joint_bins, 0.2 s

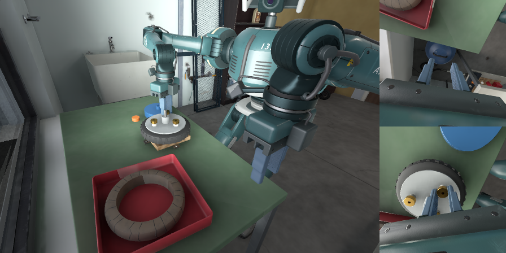R joints 99 39 -97 110 -84 86 144, 420 -135 88, 0 0 -100, -96 -28 0, 22. L joints 99 52 -84 84 94 -104 -63, 507 319 172, -1 1 -100, -99 10 1, 36. Torso joints 321. Base. Camera 781 415 412, -57 -64 -52, -76 65 3

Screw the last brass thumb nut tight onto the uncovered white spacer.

128 128 128 128 128 127 189 86 128 128 128 128 128 128 128 84 128 128 128 128
